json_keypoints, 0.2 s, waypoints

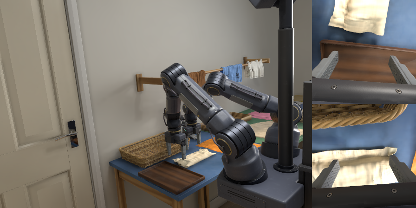R 555 -104 65, 0 -1 -100, -2 -100 1, 92. L 499 87 82, 0 0 -100, -100 -2 0, 94. Base. Camera -471 996 631, 75 -63 -20, -65 -76 -9
{"right": {"points": [555.8, -103.4, 184.8, 556.4, -48.0, 64.4, 554.1, -160.4, 65.2]}, "left": {"points": [498.4, 87.6, 202.0, 441.9, 86.1, 81.9, 555.5, 88.0, 82.1]}, "base": [0.0, 0.0, 0.000]}

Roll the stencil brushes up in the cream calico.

{"right": {"points": [558.7, -71.8, 168.4, 559.4, -16.0, 48.2, 557.1, -128.4, 48.6]}, "left": {"points": [497.0, 112.9, 201.6, 440.2, 111.7, 81.6, 553.9, 113.7, 81.7]}, "base": [0.0, -0.2, 0.000]}
